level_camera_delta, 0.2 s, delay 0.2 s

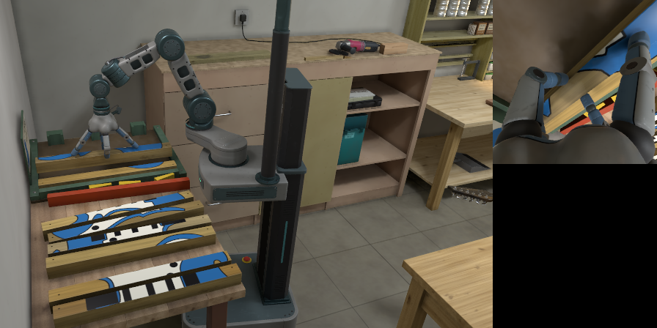R -489 841 1540, -1 100 0, 38 0 -92, 38, tips 0 -29 156, 113 0 147, 0 28 156, -114 0 147. Base. Camera 1770, 3 49 87, 100 -6 0

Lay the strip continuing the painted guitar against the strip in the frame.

R498524500498499503468t500522490i494500504m500464478r505500504
